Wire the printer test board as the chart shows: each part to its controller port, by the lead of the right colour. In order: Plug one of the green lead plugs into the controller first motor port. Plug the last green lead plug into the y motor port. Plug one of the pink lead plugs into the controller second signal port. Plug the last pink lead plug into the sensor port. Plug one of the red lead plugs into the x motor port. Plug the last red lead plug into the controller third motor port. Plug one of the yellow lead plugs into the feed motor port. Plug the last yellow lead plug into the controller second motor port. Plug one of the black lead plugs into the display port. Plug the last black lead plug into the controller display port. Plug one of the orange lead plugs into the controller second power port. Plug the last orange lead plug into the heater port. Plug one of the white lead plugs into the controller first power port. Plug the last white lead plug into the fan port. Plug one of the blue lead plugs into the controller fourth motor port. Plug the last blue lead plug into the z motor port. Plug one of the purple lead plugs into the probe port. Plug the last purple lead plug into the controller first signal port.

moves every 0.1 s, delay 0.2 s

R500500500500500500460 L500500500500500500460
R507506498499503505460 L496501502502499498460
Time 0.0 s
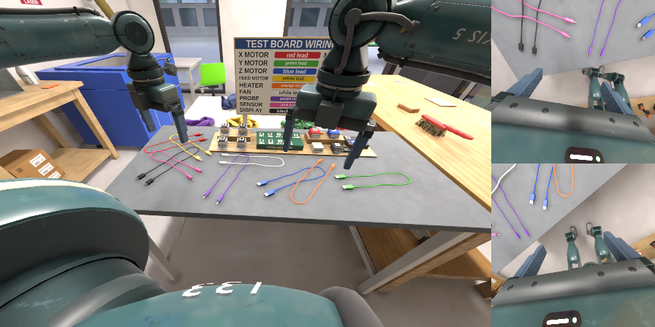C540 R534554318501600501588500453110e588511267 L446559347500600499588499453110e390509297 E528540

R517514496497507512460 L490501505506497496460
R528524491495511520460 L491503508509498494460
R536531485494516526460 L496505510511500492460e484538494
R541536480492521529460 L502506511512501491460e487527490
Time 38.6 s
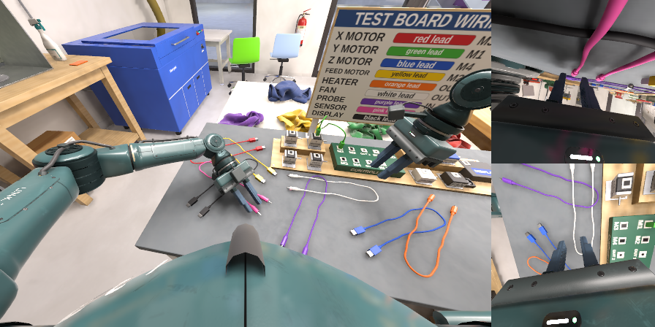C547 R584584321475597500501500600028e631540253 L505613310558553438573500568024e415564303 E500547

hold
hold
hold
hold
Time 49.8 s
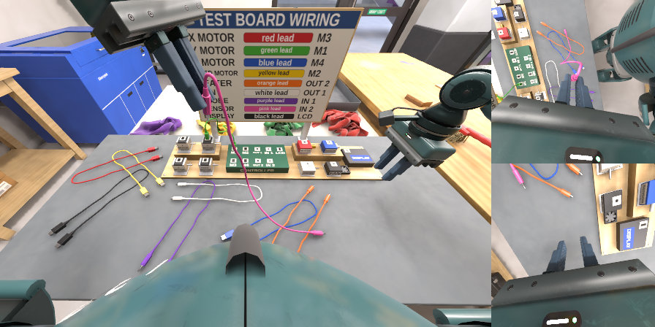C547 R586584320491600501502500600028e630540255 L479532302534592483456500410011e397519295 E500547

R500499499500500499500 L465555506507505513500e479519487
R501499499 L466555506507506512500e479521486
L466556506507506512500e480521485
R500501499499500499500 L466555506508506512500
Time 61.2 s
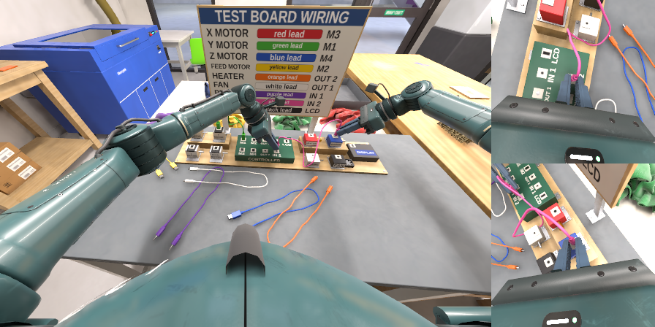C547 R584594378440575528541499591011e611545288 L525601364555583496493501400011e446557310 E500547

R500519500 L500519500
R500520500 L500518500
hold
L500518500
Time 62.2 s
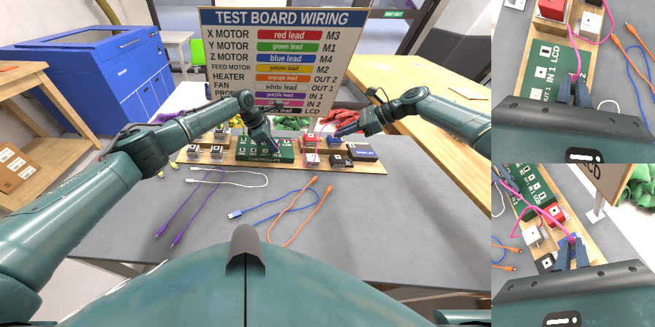C547 R584596378439573529541498591011e611546288 L526603365556582497493501400011e446558310 E500547

hold
R500501502 L500500500
R504494501499500500500 L497492501499500500500
R508483498498500501500 L492480502498500500500
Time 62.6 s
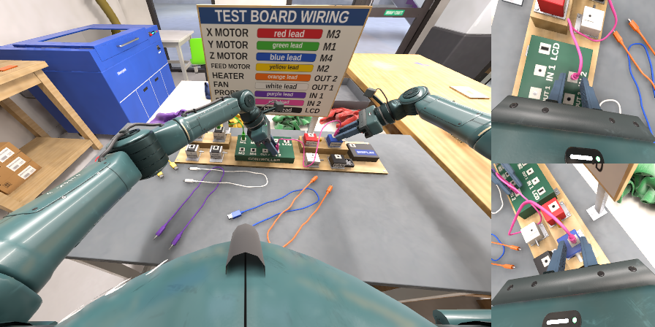C547 R584597377440575527541499591027e611546288 L525604364555584496493500400029e446558309 E500547

R511467495 L489466502499500500500
R513458494 L488457501500499501500
R510457493500500499500e507479493 L489456500500492503500e483476504
R506462492499500498500e507479492 L491461498500484505500e482475504
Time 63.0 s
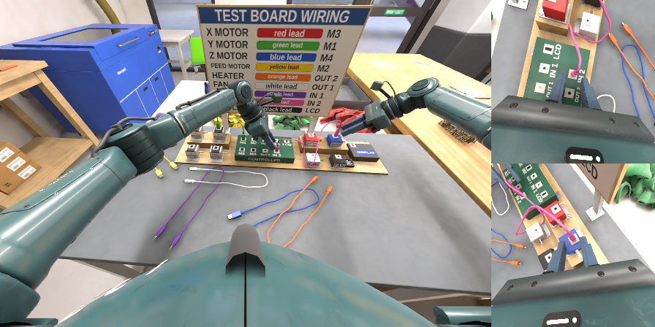C547 R588587376439575526541501591028e613541286 L521594364555584495493499400029e442552310 E500547

R502474486499500498500 L490474493500476509500e480479501
R500488481498500497500 L488487487499470511500e481481500
R499496478498500497500 L487495483497468511500
R499498477499500497500 L486499481495467511500
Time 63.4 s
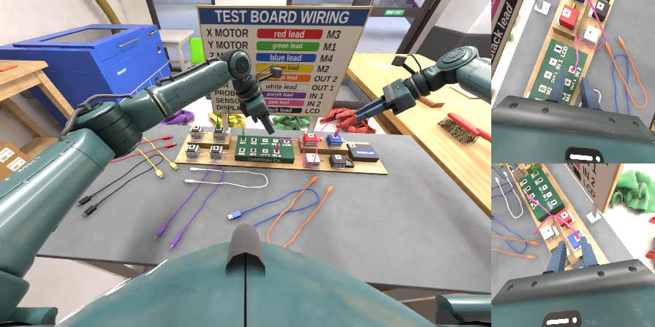C547 R590574371442577525541501591028e618535281 L517580362544589509521500402029e434543311 E500547

R499499476499500497500 L486500479493466511500
R499499476498500497500 L486499478492466510500
R498500476498499497500 L486500477491466509500e505488500
R498500476498499497500 L486501478490466507500e505490500
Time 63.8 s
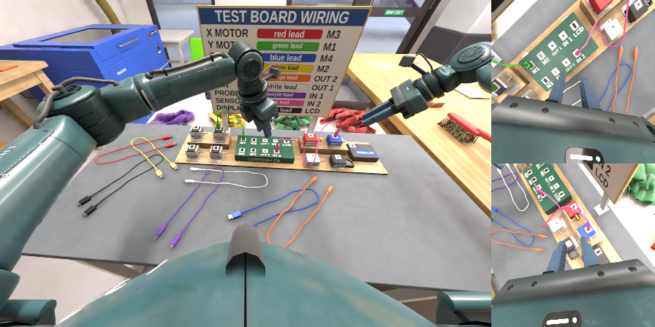C547 R589573360446581524541501591028e623535271 L511579353521596519566501425029e433537311 E500547

R498499476498500497500 L485503479489466506500
R499499476498500497500 L484506481489466505500
R499499476499500497500 L483509482489466504500
R498499476499500497500 L482511483488466502500
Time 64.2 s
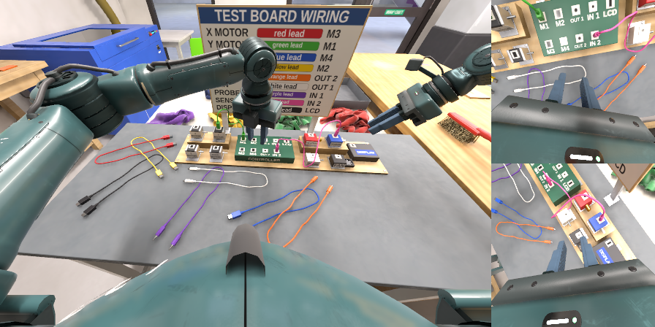C547 R589572350450584521541501591028e627534262 L504579344502600510594501467029e434534311 E500547

R498501476498499497500 L482511484487466500500e484509497
R498503477498499497500 L483511485488466498500
R497506477498500497500 L484512485489466497500
R497508477498500497500 L485511485489466496500
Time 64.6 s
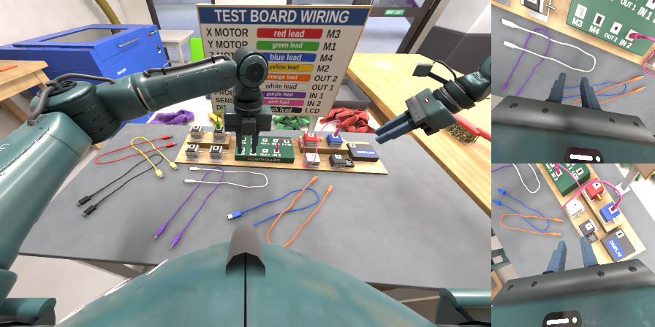C547 R588573339454586520541501591028e630535254 L496584336499600491598502518029e428539311 E500547

R497509478498500497500 L485510486489466494500
R497509479499500497500 L486510486491467493500e464515487
R497507482499499498500 L489508489493474493500e468510487
R498505487499499498500 L493505493495481495500
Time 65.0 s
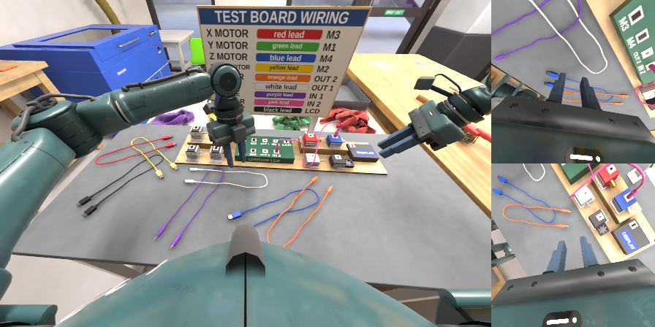C547 R587576329458589518541501591028e632537247 L490589330515597479577502564029e414546307 E500547

R499503494499500499500 L496503497497490497500
L499501499
L500500500500500500500
hold
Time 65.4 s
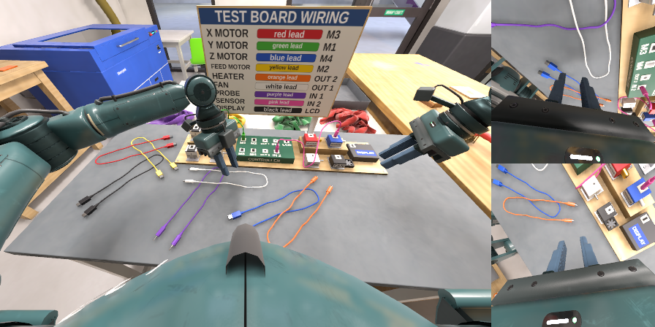C547 R586578325460590517541501591028e632537244 L487591327526594478560502580029e408548304 E500547

hold
B501502500
B501507500
B502512499
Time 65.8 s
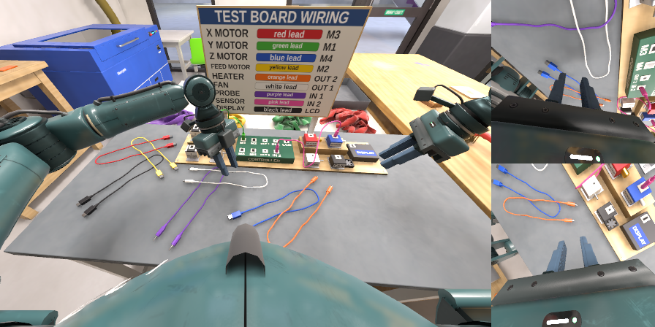C547 R586578325460590517541501591028e632537245 L487591327526594478560502580029e407548304 E500547

B503517499
B503521499
B503524499
B504527498
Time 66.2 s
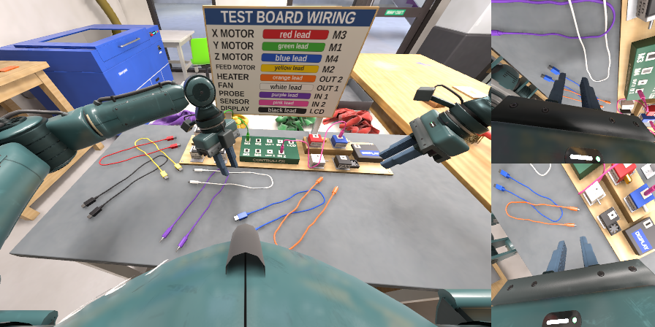C547 R586578325460590517541502591028e632537244 L487591327526594478560503580029e407548304 E500547

B505531498
B506534498
B506535498
B506536498
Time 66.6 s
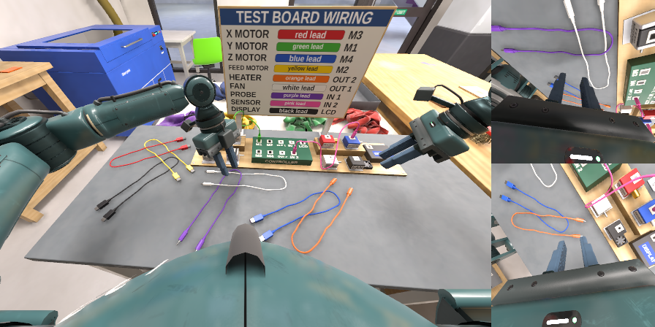C547 R586578325460590517541502591028e632537245 L487591327526594478560502580029e408548304 E500547

B505537498
B505536498
B506535498
B506534498
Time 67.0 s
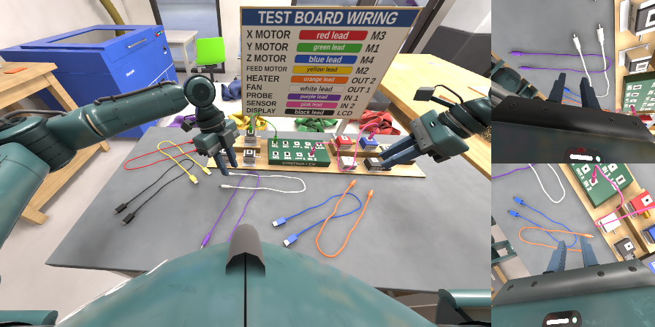C547 R586578325460590517541501591028e632537245 L487591327526594478560502580029e408548304 E500547

B505533499
B504530499
B504527498
B504523498
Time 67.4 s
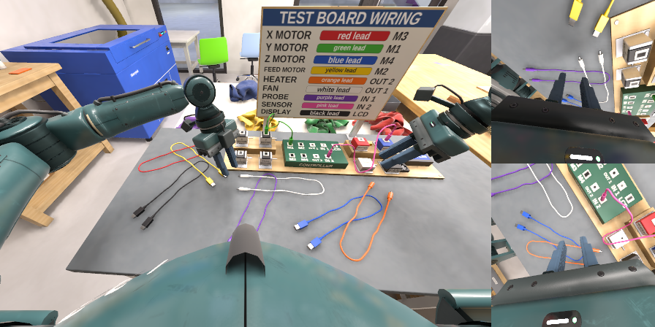C547 R586578325460590517541501591028e633537245 L487591327526594478560502580029e408548304 E500547

R501501500 B503519499
B502515500
B502511500
B501506499
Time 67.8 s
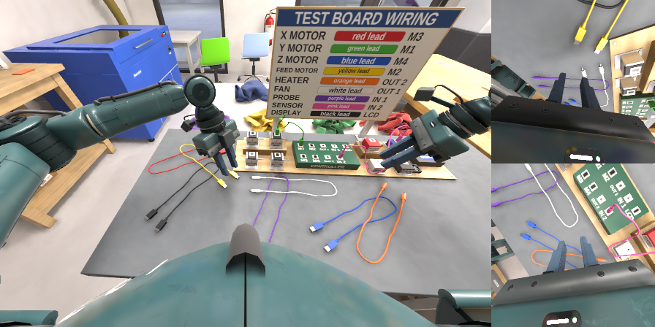C547 R586578325460590517541501591028e632537244 L487591327526594478560502580029e408548304 E500547

hold
hold
hold
hold
